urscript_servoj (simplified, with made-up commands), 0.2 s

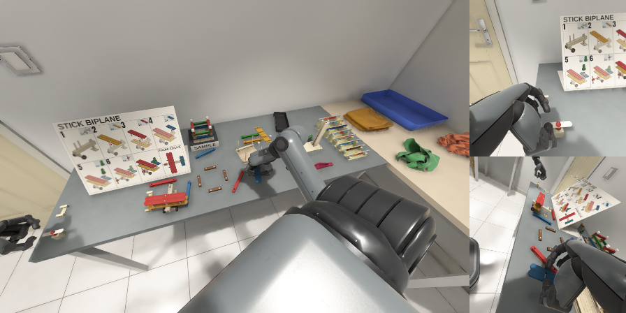R joints -23 20 24 138 57 -96 -37, 344 -355 76, -6 -2 -100, 76 64 -6, 9, tips 17 28 108, 25 62 109, 6 45 64, -14 42 56. L joints 54 76 -74 75 141 -34 -19, 628 358 64, -7 -54 -84, -99 13 0, 9, tips 17 -28 108, 26 -64 109, 6 -43 75, -13 -40 67. Torso joints 637. Base. Camera 111 -49 610, 52 -41 -75, -62 -78 0
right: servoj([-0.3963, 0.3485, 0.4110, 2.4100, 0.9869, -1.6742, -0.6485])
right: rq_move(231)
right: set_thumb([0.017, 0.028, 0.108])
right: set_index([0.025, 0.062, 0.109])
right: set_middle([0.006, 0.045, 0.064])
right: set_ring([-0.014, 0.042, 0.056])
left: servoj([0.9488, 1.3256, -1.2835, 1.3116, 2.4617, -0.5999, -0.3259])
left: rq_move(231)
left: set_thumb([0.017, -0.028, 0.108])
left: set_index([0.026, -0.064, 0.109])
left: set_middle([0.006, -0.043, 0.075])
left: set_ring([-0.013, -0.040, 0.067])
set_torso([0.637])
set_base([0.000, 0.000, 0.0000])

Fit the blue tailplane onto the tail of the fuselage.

right: servoj([-0.3426, 0.3349, 0.2784, 2.4641, 0.7991, -1.6604, -0.4057])
right: rq_move(255)
right: set_thumb([0.018, 0.034, 0.106])
right: set_index([0.025, 0.055, 0.106])
right: set_ring([-0.013, 0.042, 0.056])
left: servoj([0.9487, 1.3245, -1.2832, 1.3102, 2.4618, -0.6006, -0.3261])
set_base([0.000, 0.000, -0.0005])
